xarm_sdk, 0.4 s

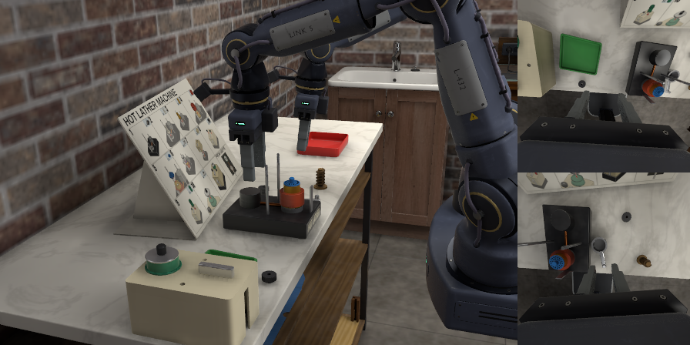R 478 -117 158, 12 3 -99, 15 -99 -1, 28. L 489 175 198, 1 -9 -100, 3 -100 9, 52. Base. Camera 132 1123 555, 32 -88 -34, -94 -34 -3
right.set_servo_cartesian([478.1, -117.5, 158.2, -179.3, -7.0, 8.4])
right.set_gripper_position(216)
left.set_servo_cartesian([488.6, 175.5, 197.9, 174.7, -0.2, 1.5])
left.set_gripper_position(399)
base.move(0.0, 0.0, 0.0)

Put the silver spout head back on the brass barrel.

right.set_servo_cartesian([461.1, -113.9, 89.1, -180.0, -11.8, 14.6])
left.set_servo_cartesian([512.8, 167.5, 209.2, 158.7, 1.6, 6.0])
left.set_gripper_position(489)
